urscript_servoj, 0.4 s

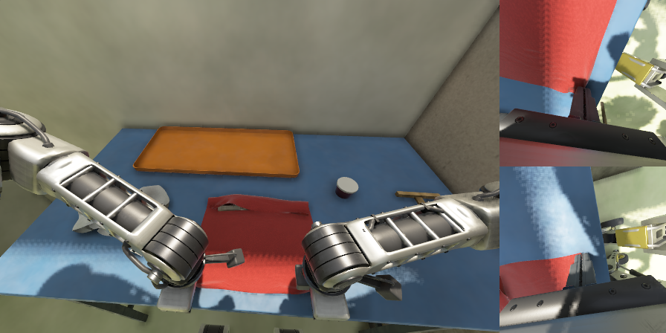R joints 64 35 -101 139 58 -100 17, 219 -132 14, 2 -17 -98, -100 2 -3, 2. L joints 83 31 -118 140 -116 85 23, 220 136 14, 3 17 -99, -100 2 -2, 2. Torso joints 391. Base. Camera 121 4 466, 70 3 -71, 4 -100 0
servoj([1.1199, 0.6179, -1.7550, 2.4303, 1.0186, -1.7420, 0.2970]) # right
rq_move(250) # right
servoj([1.4519, 0.5368, -2.0607, 2.4377, -2.0237, 1.4756, 0.4006]) # left
rq_move(251) # left
set_torso([0.391])
set_base([0.000, 0.000, 0.0000])

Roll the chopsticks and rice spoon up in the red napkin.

servoj([1.1776, 0.6304, -1.6858, 2.4084, 1.1223, -1.7544, 0.2428]) # right
rq_move(255) # right
servoj([1.5170, 0.5678, -2.0015, 2.4173, -1.9187, 1.4781, 0.3197]) # left
rq_move(255) # left
